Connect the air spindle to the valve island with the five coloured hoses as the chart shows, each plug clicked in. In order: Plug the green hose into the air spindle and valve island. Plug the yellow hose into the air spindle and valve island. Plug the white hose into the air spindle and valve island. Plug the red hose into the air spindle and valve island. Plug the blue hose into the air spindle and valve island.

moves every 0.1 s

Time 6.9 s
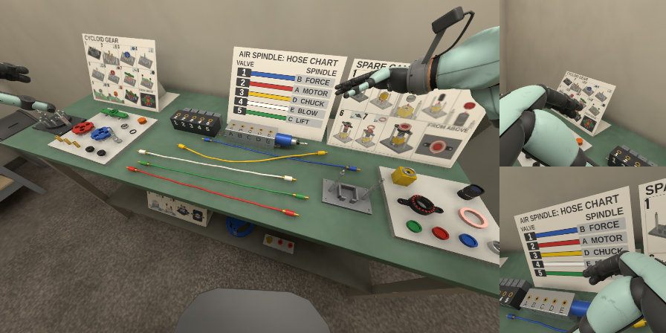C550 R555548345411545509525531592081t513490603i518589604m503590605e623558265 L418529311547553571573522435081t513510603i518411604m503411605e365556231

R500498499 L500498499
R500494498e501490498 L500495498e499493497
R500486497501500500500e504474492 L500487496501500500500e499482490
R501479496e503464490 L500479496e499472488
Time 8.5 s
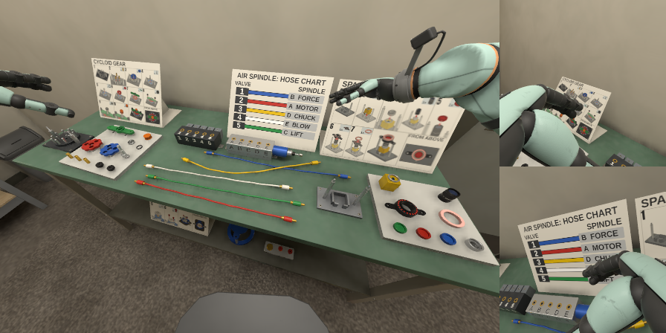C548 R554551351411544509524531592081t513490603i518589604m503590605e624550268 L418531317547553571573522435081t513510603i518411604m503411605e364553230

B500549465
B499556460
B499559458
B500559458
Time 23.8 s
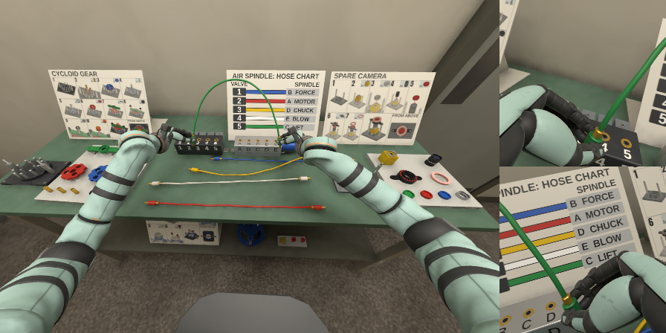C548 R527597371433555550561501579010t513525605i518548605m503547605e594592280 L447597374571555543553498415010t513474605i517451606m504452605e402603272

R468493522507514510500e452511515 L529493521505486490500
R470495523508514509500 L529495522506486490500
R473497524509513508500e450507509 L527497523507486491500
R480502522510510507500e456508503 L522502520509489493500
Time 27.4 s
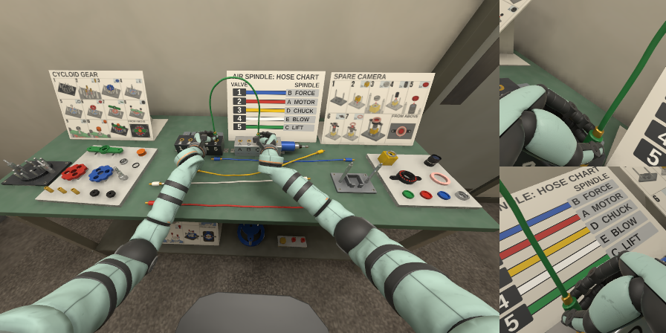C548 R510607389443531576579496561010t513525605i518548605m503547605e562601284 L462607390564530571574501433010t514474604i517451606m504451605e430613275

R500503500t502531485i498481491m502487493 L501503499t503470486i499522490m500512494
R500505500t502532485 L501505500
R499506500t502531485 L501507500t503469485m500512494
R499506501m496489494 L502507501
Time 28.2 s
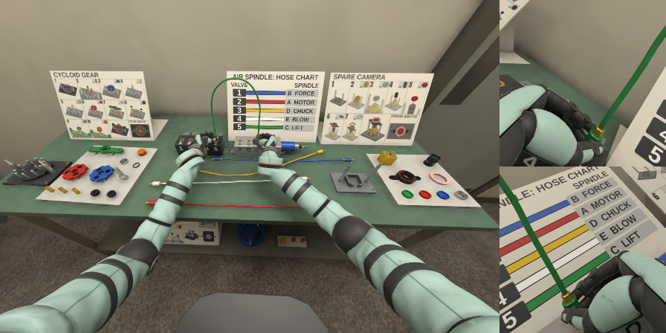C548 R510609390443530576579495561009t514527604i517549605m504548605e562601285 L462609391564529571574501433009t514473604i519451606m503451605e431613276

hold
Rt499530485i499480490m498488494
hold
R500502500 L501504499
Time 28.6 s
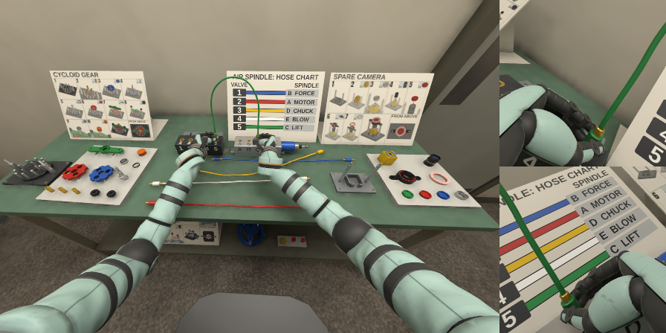C548 R510609389443531576579496561009t515526604i518548605m507548605e562601285 L462609391564530571574501433009t515473604i519451606m503451605e431613276

R499505500 L501506499
R499507501 L502508500t501470486i498523489
R499509501 L502510500
R499510501 L502510500
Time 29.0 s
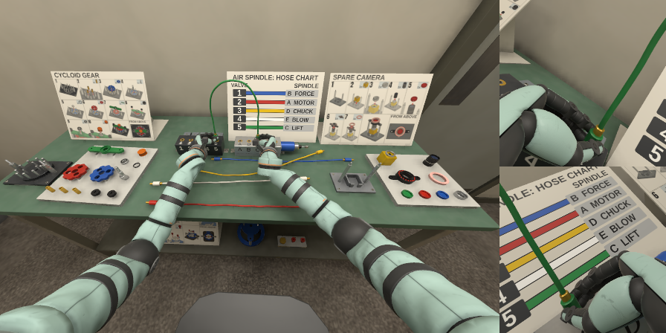C547 R509610390443530577579495561009t515527604i518549605m507548605e561601285 L462610392564529571574502433009t515472604i518451606m503451605e431614276

R499509502t502530486i498479490m497488495 L502510501t502470485i499523488m501511495
L502507501498500500500
hold
hold
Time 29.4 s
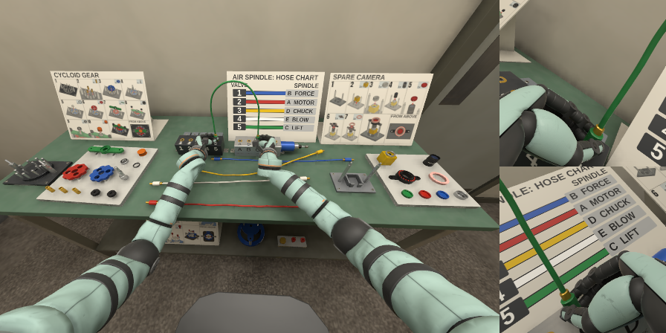C548 R509611390443530576579495561009t516528604i518549606m504549605e561601285 L462611391564530571574501433009t515472604i518450606m505450605e431614276

hold
hold
hold
hold
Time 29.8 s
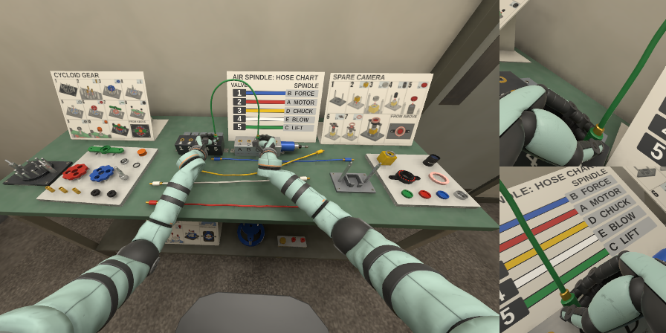C548 R509611390443530576579495561009t516528604i518549606m504549605e561601285 L462611391564530571574501433009t515472604i518450606m505450605e431614276

hold
hold
hold
hold
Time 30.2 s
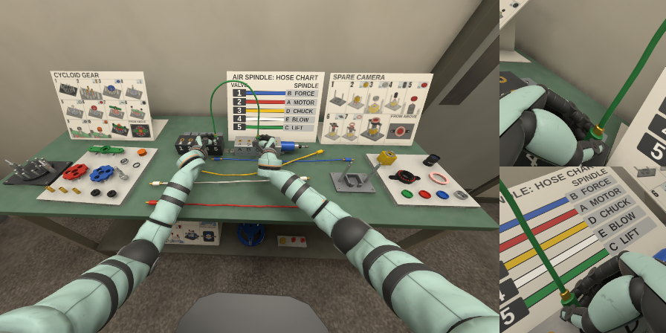C548 R509611390443530576579495561009t516528604i518549606m504549605e561601285 L462611391564530571574501433009t515472604i518450606m505450605e431614276

R499503501e502498502 L501503500
R499501500 L501501500
R500499499 L501499499
R500497499 L501497498e497499500
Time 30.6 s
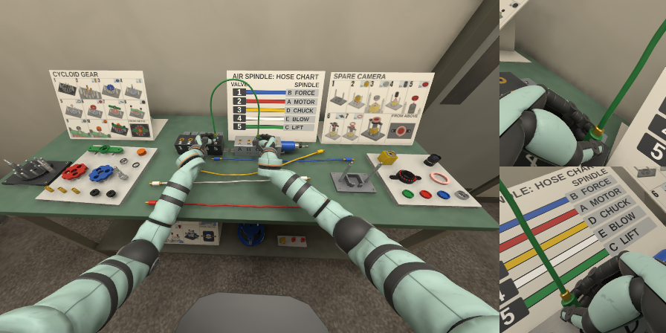C548 R510610389443531576579495561009t516527604i518549606m504548605e562601284 L462610390564530571574501433009t514472604i517450606m504450605e431614275

Le497498501
hold
Lt503473488i499522490
Lt504471486i499524489
Rt501523491i499483493m500491496 Lt503477490i499518492m500509496
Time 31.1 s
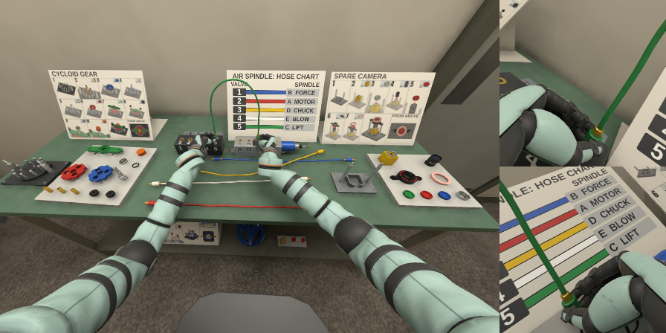C548 R510610388443531576579496561009t515527604i518549606m503548605e562601283 L463610390564531571574501433009t514472604i518450606m504450605e430613274

Rt500508498i499494498m500497499 Lt501492498i499506498m500503499
Rt500499500i499501500m500501500 Lt500501500i500499500m500499500
Ri497502500 Lt500501500i501499500m500499500
Rt500499500i499502500m500502500 L501498499t500502500i500499500m500499500
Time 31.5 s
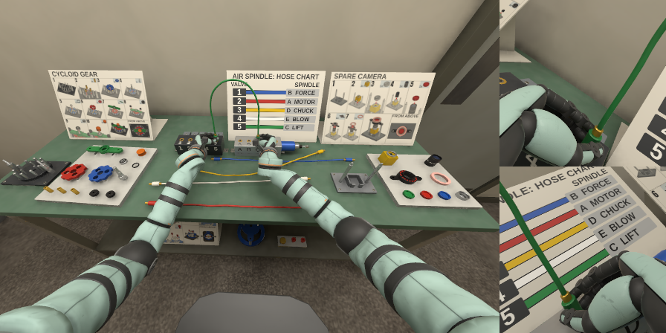C548 R510610388443531576579496561014t515525604i518552606m503550606e562601283 L463610390564530570574501433014t513474604i517447606m504448606e430613274

Rt500498500i500502500m500502500 Lt500502500i500499500m500498500
Rt500495500i500506500m500507500 Lt500505500i500494499m500495500
Rt499495499i500506499m500508499 L500499499i501493499m500493499
Rt499498500m500505499 Li501496499m500496499
Rt498500500i499502500m500502500 Lm499499500
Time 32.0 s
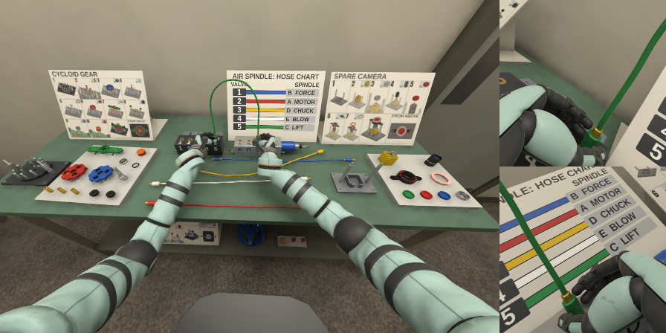C548 R509610388443531576579496561025t514520604i518557605m503558605e562601283 L463610390564530570574500433024t513479604i518442605m504442605e430613274

Li500501500
hold
Ri500499500
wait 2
R505496493 L496496493
R509492486500499499500 L490492487500500501500
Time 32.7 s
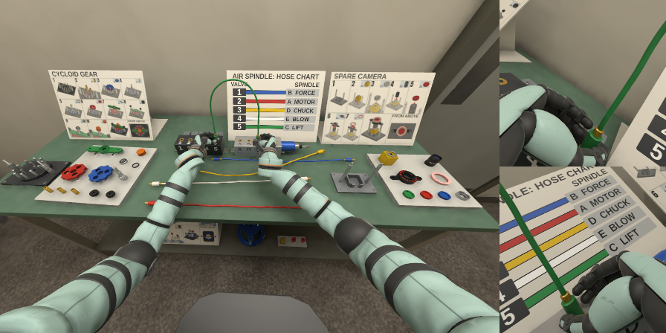C548 R510610387443531576579496561024t513521604i518557606m503558605e563602283 L462609389564530570574500433024t513479604i518443605m503443605e430614273

R514487481499498496500e517511488 L487487482499501503500
R517482478499496493500e522510487 L486484480498504507500
R519478478497492488500 L489482481497507513500
R519476480496488483500 L493483484495509518500
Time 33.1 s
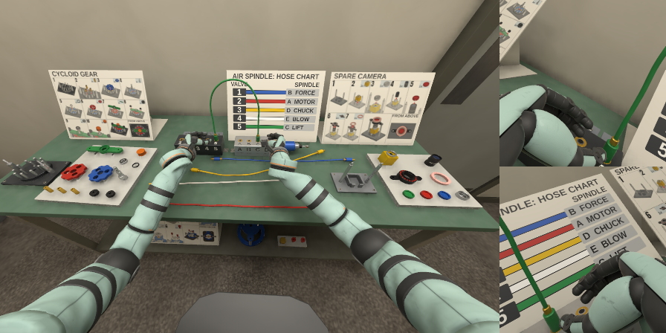C548 R517603378442540571574489566024t513521604i518557606m503558605e574605278 L456603381564540566570507429024t513479604i518443605m503443605e419613270

R522478484495487480500 L496485485494511519500
R527480489494487480500 L497485484494511520500e467476509
R531482495494487480500 L497484484494511520500
R533485499495487479500e541458507 L497484484494511520500
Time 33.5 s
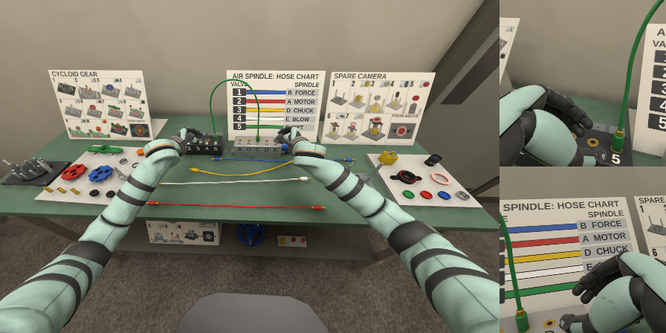C548 R526596373444559558557476579024t513521604i518557606m503558605e592594280 L454599375559560554556517419024t513479604i518443605m503443605e405604273

R533489503495487479500 L497485483494512520500
R534492505494487480500 L496485483494512520500
R534493506494487480500 L494488484494511520500
R533495508494487480500 L492492484494511520500
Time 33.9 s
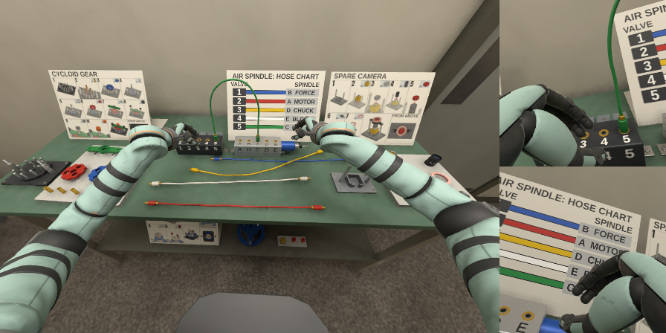C548 R543593375459581541528469591024t513521604i518557606m503558605e606576281 L451594366542582537533525409024t513479604i518443605m503443605e396593276

R532497509494487480500 L492500486494511520500
R532500509495488480500 L493507489494511520500
R532504508495488480500 L495513492494510520500
R530507508494488480500 L497517494494510520500
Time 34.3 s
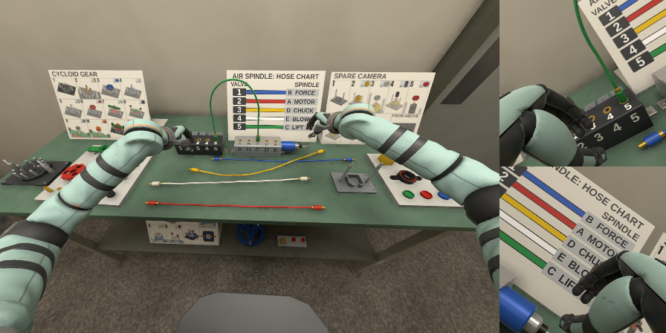C548 R558595379479594528501472596024t513521604i518557606m503558605e609564283 L448597361520595525510523403024t513479604i518443605m503443605e392586277

R528511508494487480500 L499517496494511520500
R526516508495487479500 L500518498494511519500
R523520507495488479500 L500518498494510519500
R519522506495488480500 L501518498495510519500
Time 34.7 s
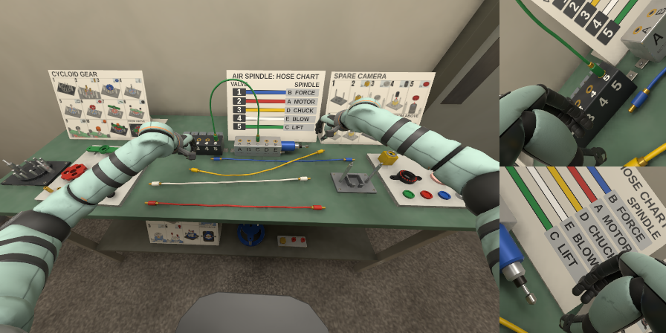C548 R570602383505598518475484596024t513521604i518557606m503558605e606561286 L447606360493599515488514402024t513479604i518443605m503443605e393583281

R514523504496490483500 L501516498496508516500
R509521502497492487500 L500513498497506512500
R507518501 L500511498498504507500
R505515500500499498500 L500509498499501502500
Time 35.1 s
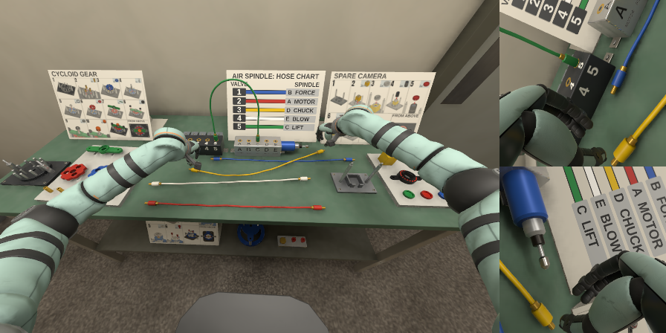C548 R576613384521597514461495592024t513521604i518557606m503558605e602563288 L446613359476596511477505403024t513479604i518443605m503443605e396584283

R502508499 L500505499
hold
hold
hold
hold
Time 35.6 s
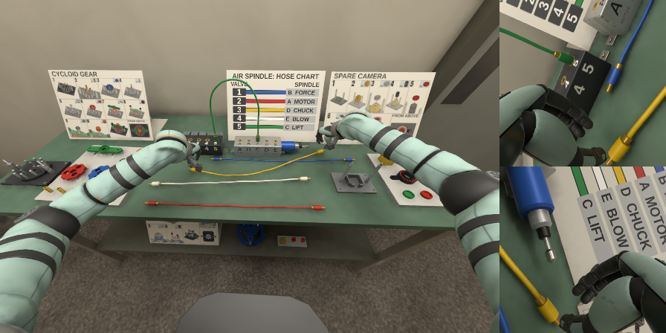C548 R577615384522597514461495592024t513521604i518557606m503558605e602565288 L446615359476596511477505403024t513479604i518443605m503443605e396584283

R499506500t500498500i500502500m500501500 L499506498t500501500i500498500m500498500
R497513500 L499513497500499500500
R497515500t500499500 L499516498
R499514499 L499515499
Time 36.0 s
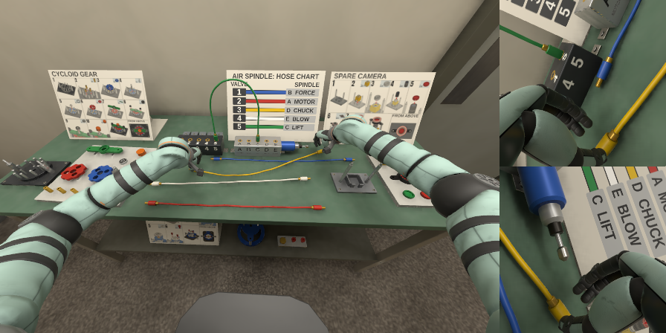C548 R576621385522597514461495592027t512520604i518559606m503559605e600567289 L446621359476596510478505403026t513480604i518441605m503441605e397587281

R499512499 L499512498
R500510499 L500509498
R500507498 L500507499
R500504498 L501505499
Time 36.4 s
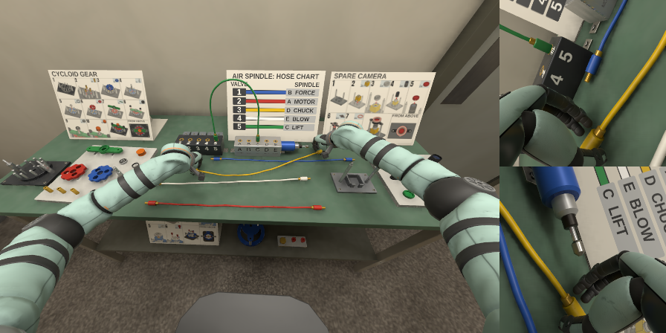C548 R576626385522597514461495592027t512520604i518559606m503559605e598570289 L446626359476596510478505403027t513480604i518441605m503441605e397589280

L501502499
hold
R500499499
Lt500501500
Rt500503500i500496500m500497500 Lt500498500i500503500m500503500
